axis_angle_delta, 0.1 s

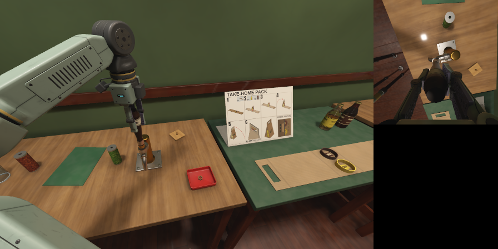R 654 61 1080, 0 1 -100, 96 -27 0, 32. Base. Camera 241 -19 1362, 78 -18 -60, -22 -98 0

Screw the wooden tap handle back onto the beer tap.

position: 0.0 0.0 0.0; rotation: -0.02 0.01 -1.00 28.5; gripper: 0.0
